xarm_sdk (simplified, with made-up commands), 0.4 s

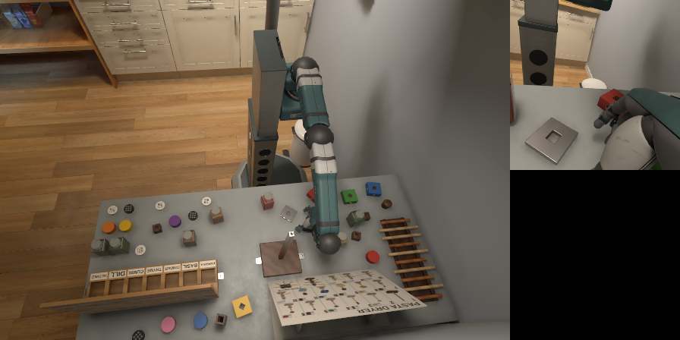R -6 -523 52, -36 25 -90, 56 83 0, 50, tips 15 3 125, 15 91 126, 6 44 74. Base. Camera -280 -893 1115, 9 50 -86, 99 -12 3
arm.set_servo_cartesian([-6.5, -523.2, 52.5, 179.8, -26.1, 146.3])
arm.set_gripper_position(439)
arm.move_thumb(15.3, 2.8, 124.8)
arm.move_index(15.3, 91.0, 125.9)
arm.move_middle(5.9, 43.8, 74.1)
base.move(0.0, 0.0, 0.0)

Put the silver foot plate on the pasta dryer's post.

arm.set_servo_cartesian([-36.3, -486.2, 43.6, 180.4, -26.4, 141.6])
arm.set_gripper_position(438)
arm.move_thumb(15.4, 2.7, 124.8)
arm.move_index(15.4, 91.2, 125.9)
arm.move_middle(5.9, 43.8, 74.2)
